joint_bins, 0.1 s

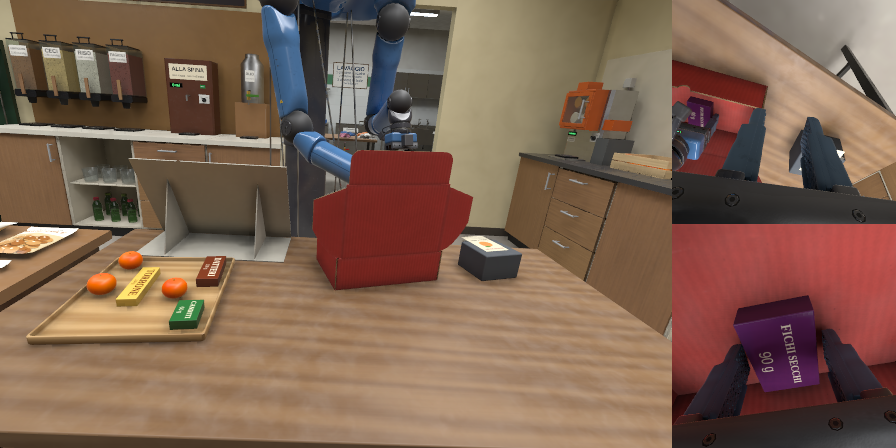R joints -20 7 67 -10 -62 41, 489 -100 23, 25 -7 -97, 29 96 1, 67. L joints -27 -25 137 -5 -97 16, 305 121 238, 26 -4 -97, 17 98 0, 34. Torso joints 832. Base. Camera 1117 -684 424, -78 54 -32, 55 83 6

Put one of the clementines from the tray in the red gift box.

126 116 156 126 121 137 183 128 128 128 128 128 128 93 128 128 128 128
